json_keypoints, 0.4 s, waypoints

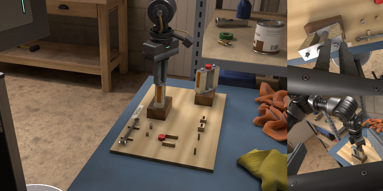R 399 -36 497, 36 90 -23, 91 -40 -15, 110. L 553 191 143, 0 0 -100, -23 -97 0, 16. Base. Camera 963 -623 558, -44 77 -46, 87 50 1
{"right": {"points": [355.4, -144.2, 524.4, 339.8, -9.8, 506.1, 457.5, -61.6, 487.2]}, "left": {"points": [553.0, 190.6, 263.2, 549.0, 173.3, 143.2, 557.4, 208.1, 143.2]}, "base": [0.0, 0.0, 0.000]}

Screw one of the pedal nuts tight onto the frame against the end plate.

{"right": {"points": [355.9, -144.7, 525.3, 340.2, -10.4, 507.0, 458.0, -62.2, 488.1]}, "left": {"points": [552.8, 189.0, 264.5, 565.0, 176.3, 144.4, 540.8, 202.7, 144.5]}, "base": [-0.6, 0.0, 0.000]}
